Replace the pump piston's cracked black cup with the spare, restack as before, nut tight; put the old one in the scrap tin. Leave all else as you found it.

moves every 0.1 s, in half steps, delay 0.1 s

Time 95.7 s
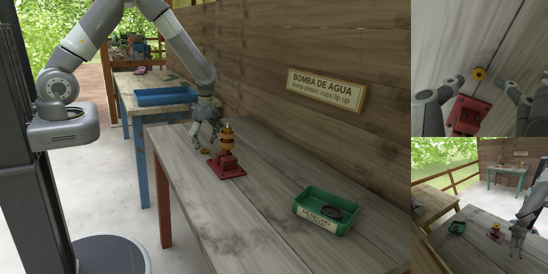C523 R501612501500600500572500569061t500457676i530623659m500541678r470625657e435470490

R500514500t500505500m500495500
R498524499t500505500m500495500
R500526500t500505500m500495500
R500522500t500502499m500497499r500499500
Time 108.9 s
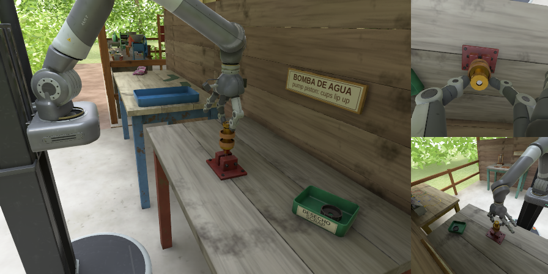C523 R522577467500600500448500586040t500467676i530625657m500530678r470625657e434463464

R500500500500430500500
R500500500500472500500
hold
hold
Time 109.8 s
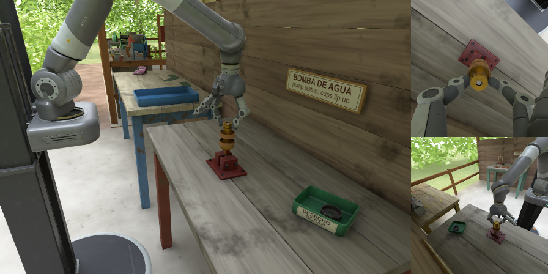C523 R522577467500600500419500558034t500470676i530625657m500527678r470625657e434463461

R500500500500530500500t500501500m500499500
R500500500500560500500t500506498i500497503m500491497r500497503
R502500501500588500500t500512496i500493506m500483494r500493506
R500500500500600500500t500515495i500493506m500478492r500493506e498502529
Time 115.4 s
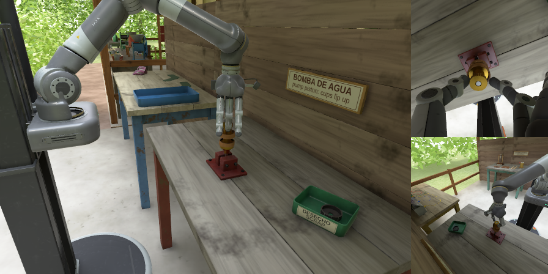C523 R522578467500600500504500400039t500467676i530625656m500530678r470621660e435473496

R502498501500392500500
R502500501500392500500
R500500500502394501500r500503497
R500500500502394501500
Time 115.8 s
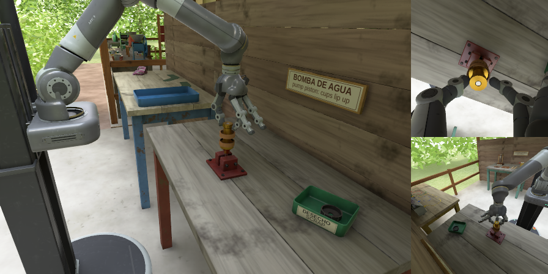C523 R523578467500600499577500436040t500467676i530625657m500530678r470622659e434468487

R500500500500392500500r500503497
R499500502500392500500
R499498502500394500500
R500500500500394500500
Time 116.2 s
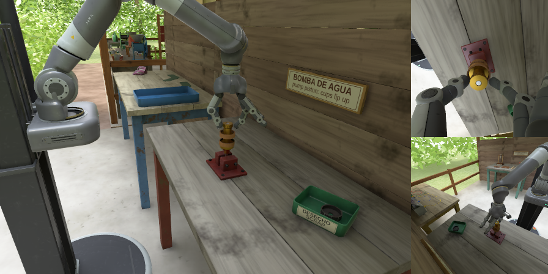C523 R522578467500600500599500514039t500467676i530625657m500530678r470621660e434466478

R500500500500392500500r500503497e500496477
R499500502500392500500
R499500502500394500500
R498500499500396500500r500503497
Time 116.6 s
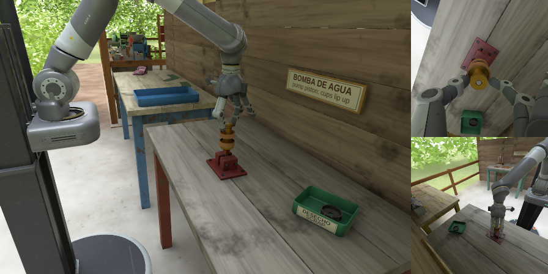C523 R522578467500600500557500582039t500467676i530625657m500530678r470620661e434464472

R498500499500396500500
R500500500500398500500r500503497
R500498500500398500500r500503497
R498498499500398500500r500503497
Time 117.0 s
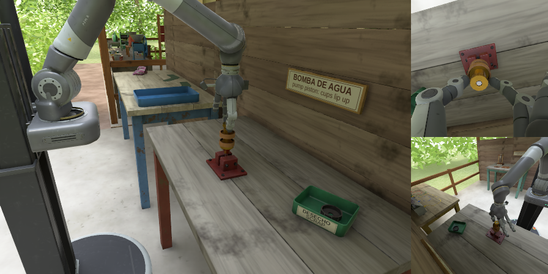C523 R522578467500600500480500598039t500467676i530625657m500530678r470619662e434464466

R498500499500398500500r500507494
R500500500500422500500
R500500500500464500500r500507493
R500500500r500503497
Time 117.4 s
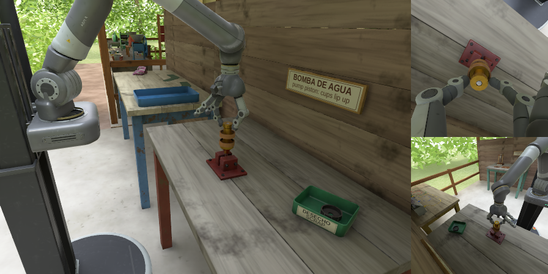C523 R522578467500600500420500560039t500467676i530625657m500530678r470622659e434463461

Rr500502498
Rr500503498
Rt500505500m500495500
hold
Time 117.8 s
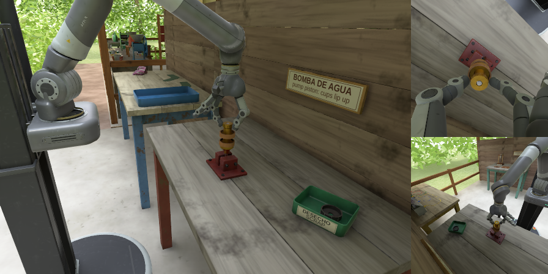C523 R522578467500600500418500557039t500467676i530625657m500530678r470623659e434463461

R500500500500502500500t500505500
R500500500500504500500t500505500m500495500
R500500500500512500500t500503499m500495499
R500500500500522500500t500508497i500496503m500487496r500494505
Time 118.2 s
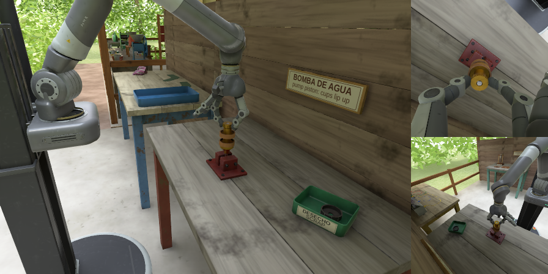C523 R522578467500600500419500559031t500472676i530625657m500526678r470625657e434463461

R499500502500544500500t500513495i500492506m500479492r500493506e501500517
R500500500500574500500t500514495i500493506m500478492r500492506
R500500500500596500500t500514495i500492506m500478492r500492506
R500500500500602500500i500492506r500492506
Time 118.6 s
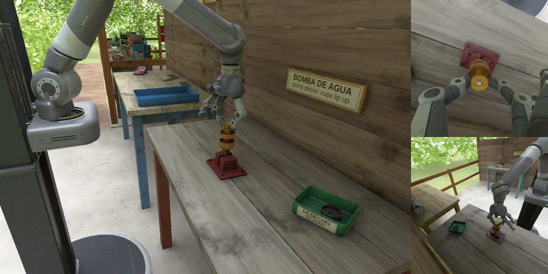C523 R522578467500600500444500583028t500473675i530618662m500525678r470618662e434463464

R502500501500602500500i500492506r500492505
R502500501500606500500i500492505r500492505
R502500501500606500500i500492505r500492505
R502500501500606500500i500494504r500492505
